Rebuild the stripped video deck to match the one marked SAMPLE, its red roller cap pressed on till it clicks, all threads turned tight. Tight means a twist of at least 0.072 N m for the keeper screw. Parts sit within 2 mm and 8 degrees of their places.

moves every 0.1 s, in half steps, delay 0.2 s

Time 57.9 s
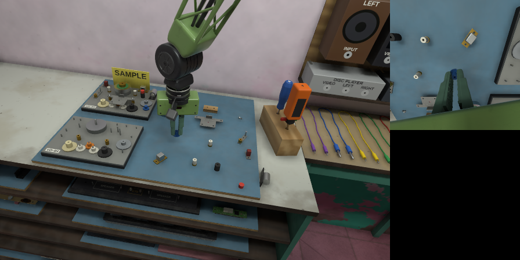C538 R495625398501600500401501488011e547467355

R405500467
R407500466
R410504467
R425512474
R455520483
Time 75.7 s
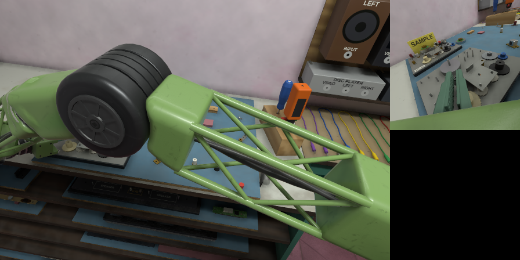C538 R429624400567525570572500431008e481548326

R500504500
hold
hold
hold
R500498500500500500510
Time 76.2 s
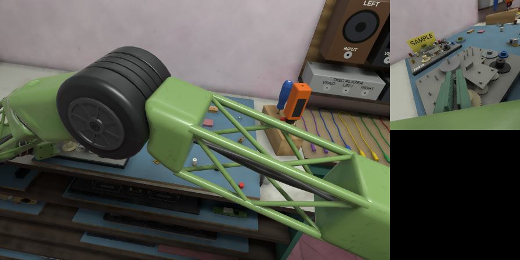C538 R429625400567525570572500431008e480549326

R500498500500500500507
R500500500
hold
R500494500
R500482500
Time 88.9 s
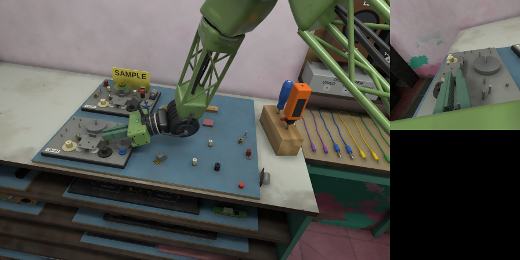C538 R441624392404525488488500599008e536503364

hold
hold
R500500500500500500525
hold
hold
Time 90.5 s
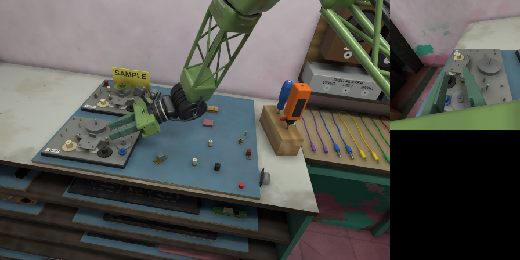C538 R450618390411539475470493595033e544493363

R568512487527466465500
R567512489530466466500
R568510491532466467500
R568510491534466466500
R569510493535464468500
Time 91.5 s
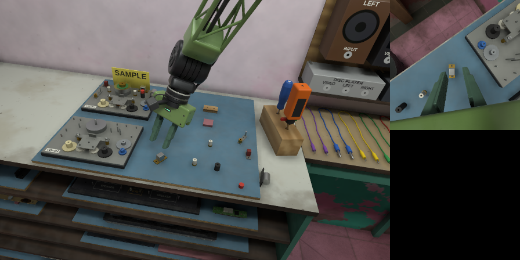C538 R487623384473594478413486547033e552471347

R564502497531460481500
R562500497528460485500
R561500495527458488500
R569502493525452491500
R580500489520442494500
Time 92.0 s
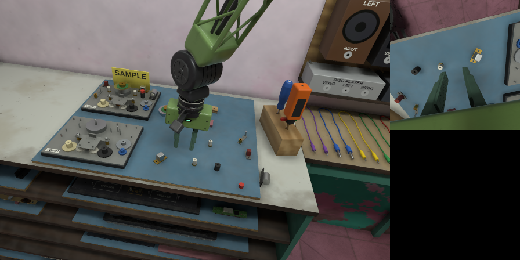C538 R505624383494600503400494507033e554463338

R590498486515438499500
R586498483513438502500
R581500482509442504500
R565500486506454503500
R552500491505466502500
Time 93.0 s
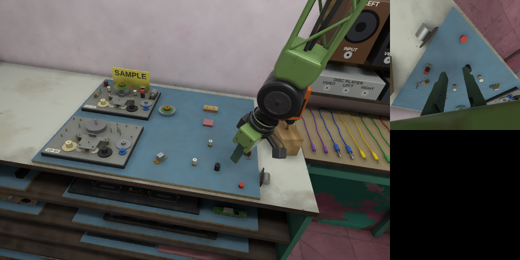C538 R543623377481596519433501425033e575451339

R577520479503458510500
R560530481497468511500
R540534486493480508500
R520532491493490504500
R505518497
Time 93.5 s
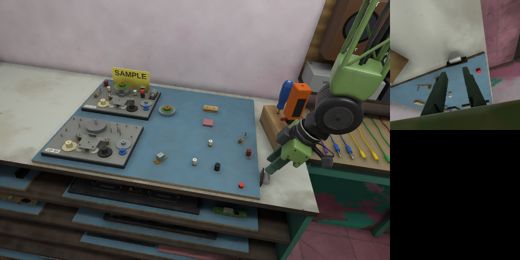C538 R564627372465593514470503405033e591454352

hold
R500500500
hold
hold
R500500500500500500509
hold
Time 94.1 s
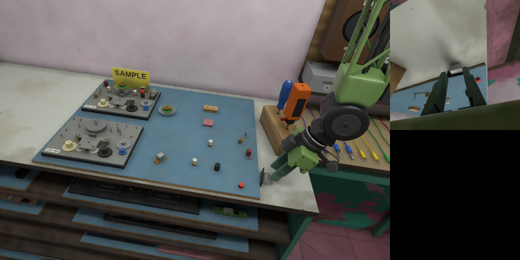C538 R566632371463593510474500403033e592458358

hold
hold
hold
R498508501
R494516501499498498500
R488524502
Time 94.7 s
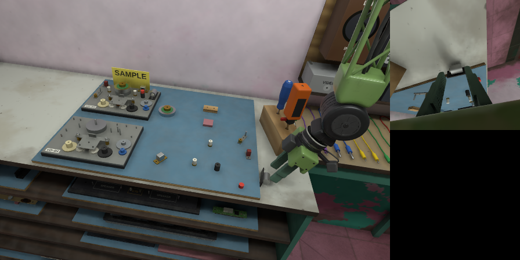C538 R566632371463593510474500403042e592458358

R488526502
R490526503
R494518501
R496508500
hold
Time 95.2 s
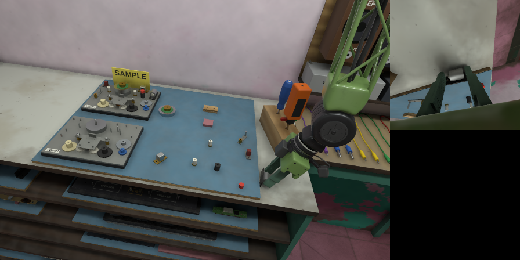C538 R563638372464593509475500403042e588463363

hold
R502500499500500500460
R502502499499500498460
R500500500499500498460
hold
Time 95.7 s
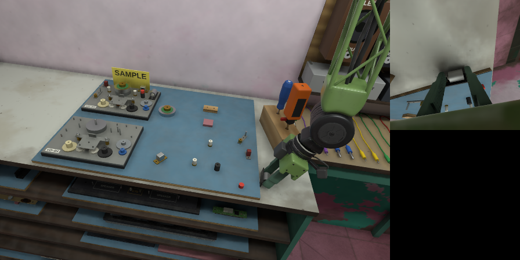C538 R563639371464593509475500403038e587464364

hold
hold
hold
R501484502504500503500
R499464503505500502500
R493452508508496489500
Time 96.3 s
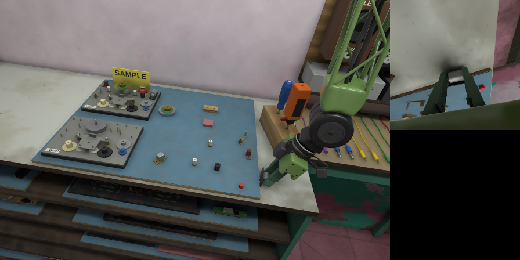C538 R563639372465593509475500403031e587464364

R483452518508490473500
R476464524506488460500
R474480528501490452500
R472492528499494446500
R475492529499496446500
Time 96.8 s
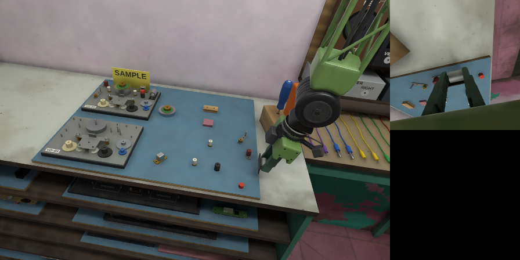C538 R560628376484598513483510402031e584453348

R477492528499498446500
R477496528497502447500
R474496528494506446500
R475496525491508446500
R475496520490510447500
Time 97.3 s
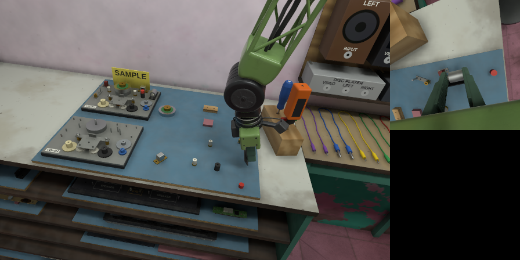C538 R553626383533594510491513401031e565459342

R475498520489512449500
R474500519485514451500
R471504518483516450500
R472512515481518451500
R473522512479518457500
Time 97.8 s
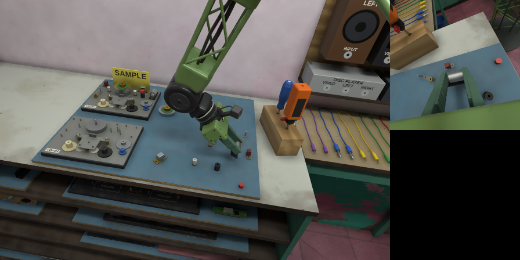C538 R546625388569572496486508401031e544480350

R484532508484512470500
R495536503492506484500
R500524500496502493500
hold
R500504500
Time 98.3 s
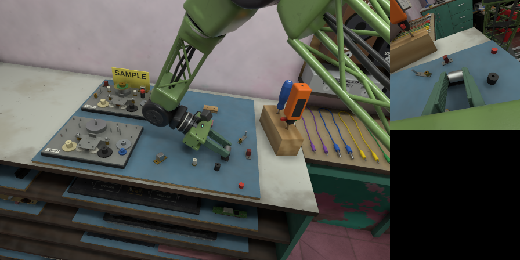C538 R541632391587544477475500403031e531506361

hold
R500504500500500500510
hold
R500502500
R500482500502500504500
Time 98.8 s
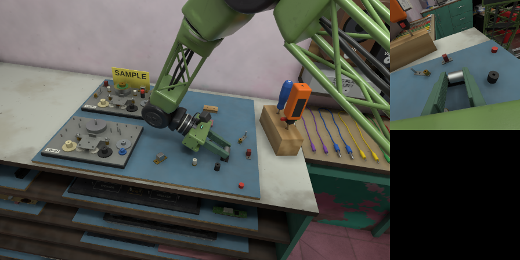C538 R541632391587543477475500403037e530508362

R498462501503500505500
R500452500498496513491
R497456499488490524500
R497468499480486535500
R497488499476482540500
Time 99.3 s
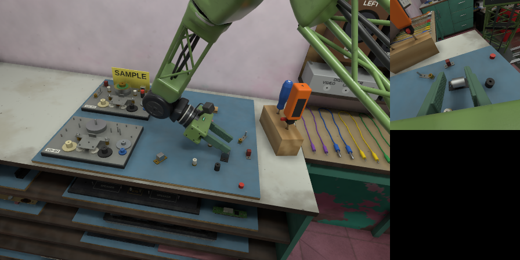C538 R541625391584550479477496403038e534500359

R497500499473478539500
R495502498476476540500
R496502500478476539500
R497502499478474539500
R496504500480470540500
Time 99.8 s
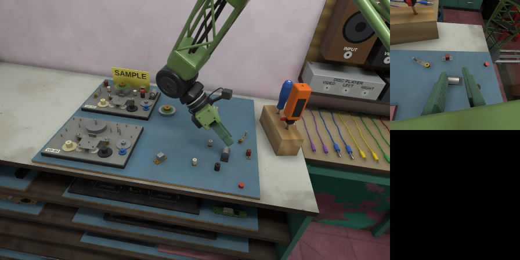C538 R540622391565573479503470405032e544484355

R496504500485468540500
R496504500487466539500
R494504501488464538500
R494504501491460539500
R496506500496458539500
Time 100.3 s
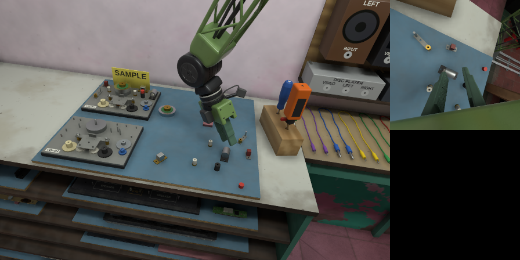C538 R538623391541589482544463418032e555473352

R496504502500454538500
R495506503502450538500
R495512503506450533500
R496516502511450528500
R496522502510458522500
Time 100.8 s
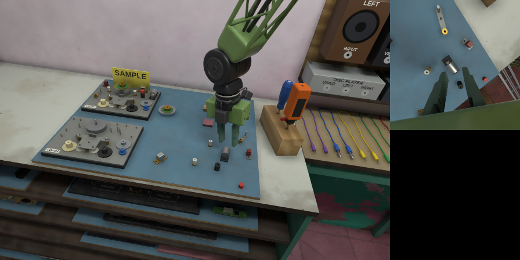C538 R537625391513599492584485449032e565464349

R499526503505470513500
R501522502503484505500
R500508500
hold
hold
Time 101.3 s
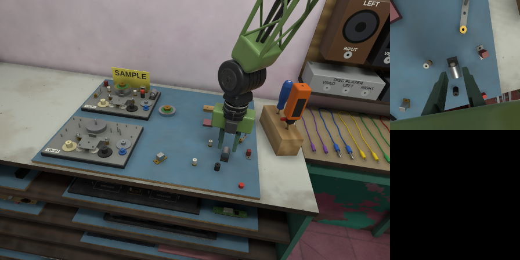C538 R537631392500600500597500475032e567464351

R500508500
R500516500500498500500
R498522501
R500522500
R500520500
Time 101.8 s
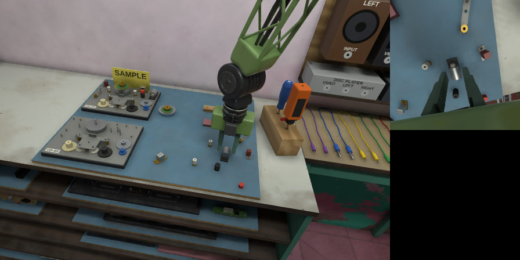C538 R536633392500600500597500476032e567465352

R500514500
hold
R500502500
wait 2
R500500500500500500468
hold
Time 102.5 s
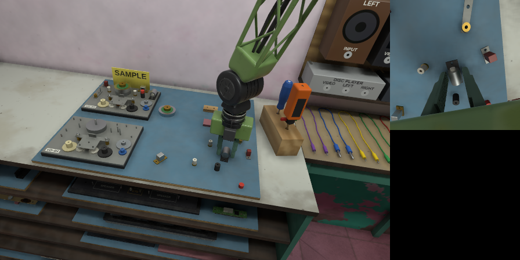C538 R536637392500600500597500476032e565468354

hold
hold
hold
hold
R498488501500502500500
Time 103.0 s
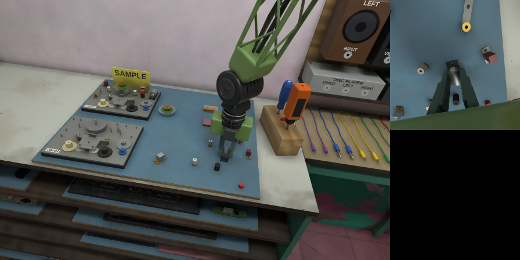C538 R536637392500600500597500476021e565468354

R496466502500504500500
R484454504500522500500
R459458508500550500500
R441470513500566500500
R439482512500572500500
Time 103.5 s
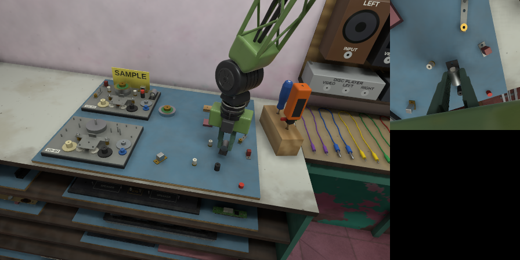C538 R533630393500600500593500463020e566464351

R441490513501572502500
R440496514501572502500
R440498514500572500500
R440500514500572500500
R441500513501572502500
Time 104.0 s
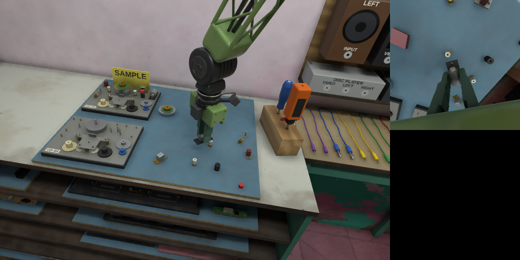C538 R517626396500600500547500412020e560466348

R441500513501572502500
R440500514500572500500
R438500515500574500500
R437502513501574502500
R438500515501574502500
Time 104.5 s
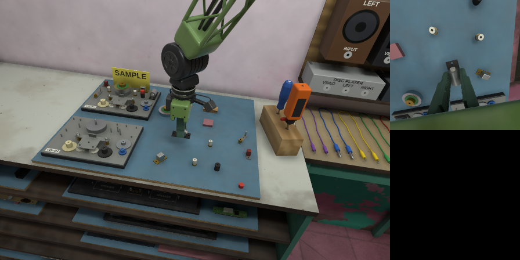C538 R500626400501600500479500402020e551472347

R438498515501576502500
R437500513500576500500
R437500513500576500500
R438500515501576502500
R438502515501574502500
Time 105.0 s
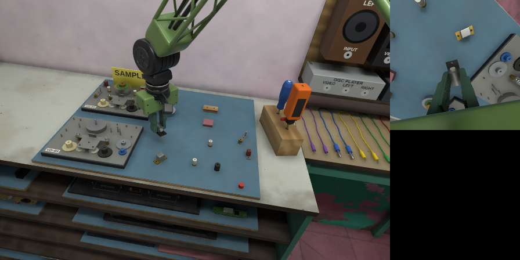C538 R484626403501600500424500435020e542480348

R440504514500574500500
R443508512500568500500
R460516510501548502500
R478522505501528502500
R489514501501514502500
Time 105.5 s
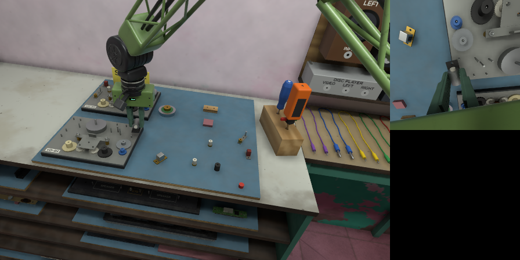C538 R466627407501600500400501505020e533489349

hold
hold
hold
R501506502
R501510502
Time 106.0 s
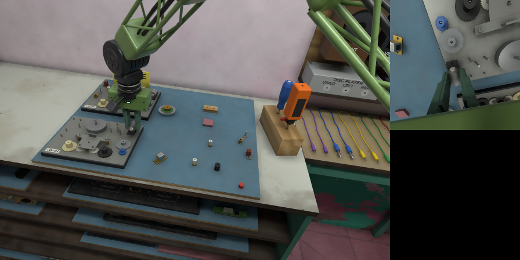C538 R464630408500600500401500514020e531492349

R500514500
R500512500500498500500
R500510500
R500510500
hold
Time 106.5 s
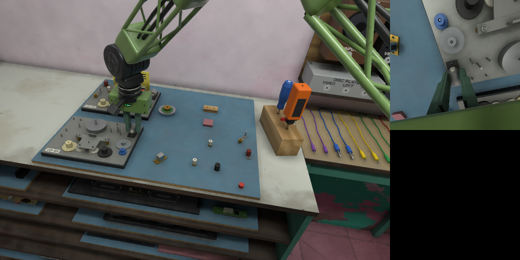C538 R464632408500600500401500513020e530494350

hold
R500502500500500500510
hold
hold
hold
R500496500
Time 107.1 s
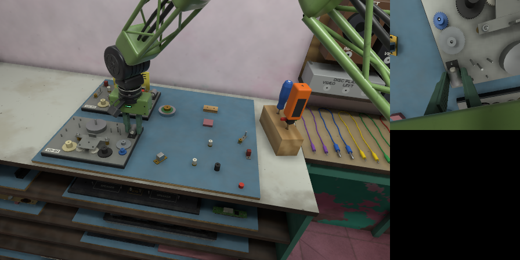C538 R464633408500600500401500513026e530495350

R500480500
R504462500500502500500
R530450500500504500500
R556450499500508500500
R580466501500512500500
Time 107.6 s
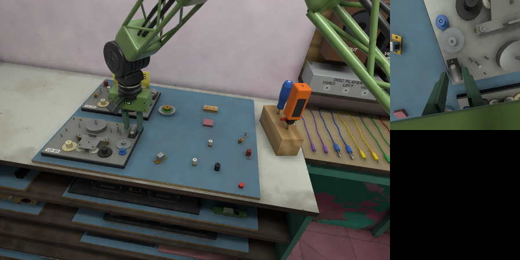C538 R464629408500600500401500514031e532492349

R593488500499514498500
R600500501499516498500
R602498500500516500500
R601500498500516500500
R601500498499516498500
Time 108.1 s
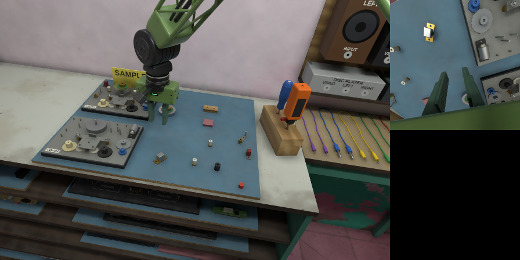C538 R486622408500600500403500525031e545478349

R601500498499514498500
R602500500500514500500
R600500501500516500500
R599500499499516498500
R599504499499516498500
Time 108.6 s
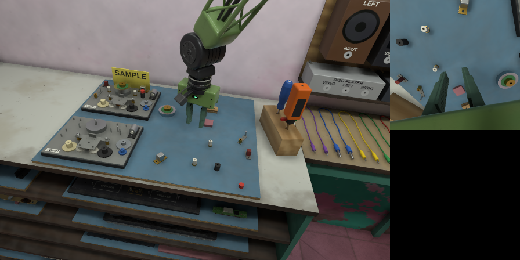C538 R515622408500600500408499539031e561468352

R599508499500514500500
R593520500500514500500
R581534500499512498500
R552538500499508498500
R525534500
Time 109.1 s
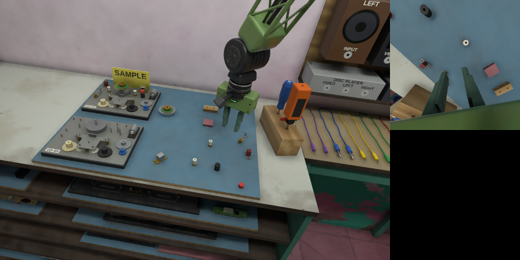C538 R542624408499600500415499553031e576463356

R509522500
hold
hold
hold
hold
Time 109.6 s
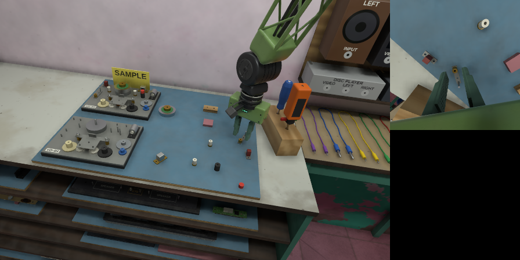C538 R550631408500600500417500555031e578466361

hold
R500508500500502500492
R500516500
R500524500
R502526499
R500522500
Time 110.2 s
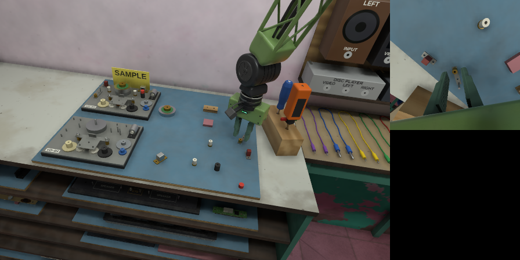C538 R550633408500600500417500556027e577467362

R500514500
R500506500
hold
hold
R500500500500500500478
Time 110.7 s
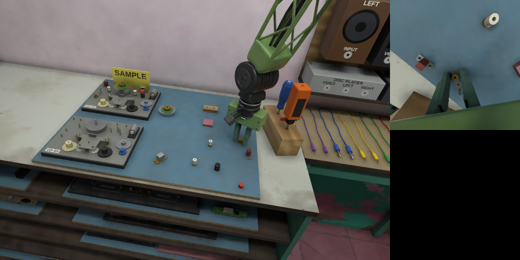C538 R550638408500600500417500556023e576471364

hold
hold
hold
hold
hold
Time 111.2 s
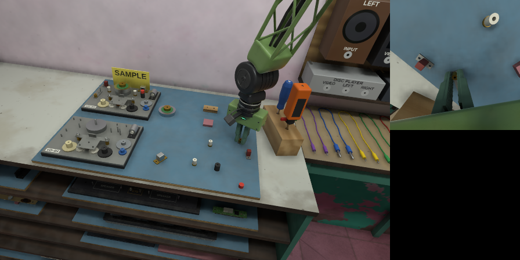C538 R550638408500600500417500556011e576471364

R500496500
R498478501
R493458499
R469440496500496500500
R439436496500494500500
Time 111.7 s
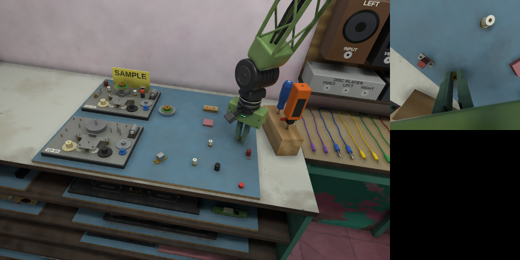C538 R550635408500600500417500556011e576469363

R416448495500492500500
R404466494500490500500
R397482494500490500500
R394488493500490500500
R392494494500490500500
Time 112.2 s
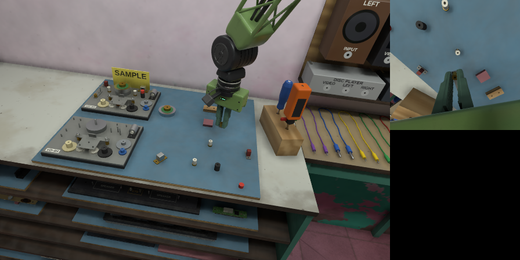C538 R529621407500600500413500550011e570463353

R392498494501490502500
R394500493501490502500
R394502493500490500500
R392502494498490501500
R392500494499490503500
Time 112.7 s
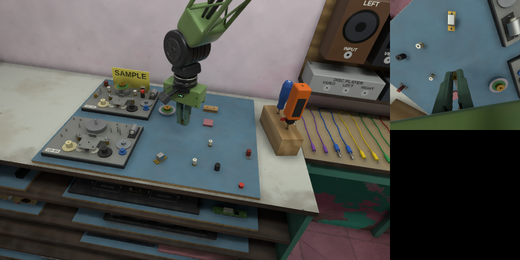C538 R499620404501600500409501541011e554470348

R394500493501490502500
R394500493501490502500
R392500494501490502500
R394500493500490500500
R394502493500490500500
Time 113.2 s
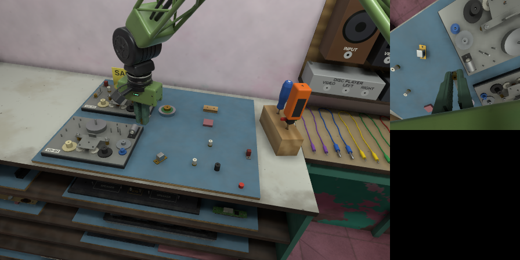C538 R469620402500600500405500532011e538481345

R392502494501490502500
R392500494501490502500
R392500494501490502500
R395504495501490502500
R394510493500490500500
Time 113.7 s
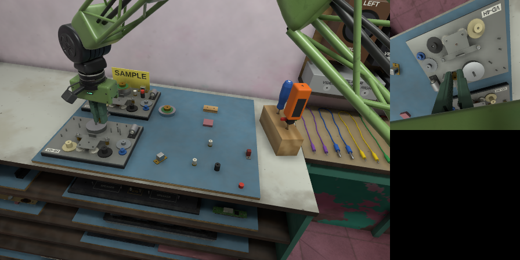C538 R439620400500600500403501523011e522497342

R400524495500492500500
R411538495501492502500
R444542496
R475540500501498502500
R494524501
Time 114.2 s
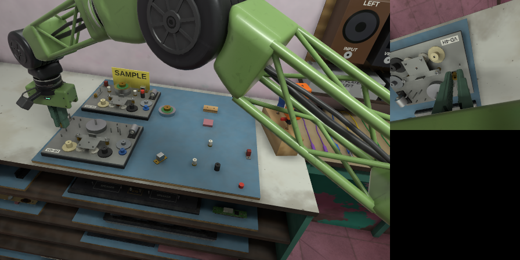C538 R413626398501600500401501515011e506521340

hold
hold
R500500500
hold
R500504500
R500508500
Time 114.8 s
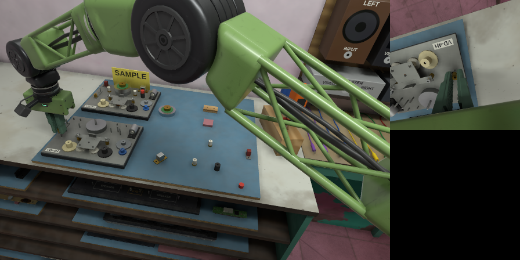C538 R411630398500600500401500514011e503527341

R500510500
R500510500
R500514500
R500516500
R500510500
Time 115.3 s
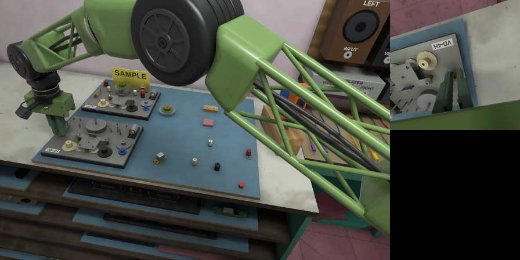C538 R411632398500600500401500514011e503528341

hold
hold
R500500500500500500511
hold
hold
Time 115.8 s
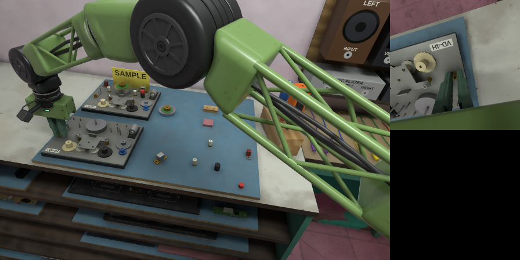C538 R411634398500600500401500514011e502529341

R500500500
R500490500
R500468500
R517452498
R547450491
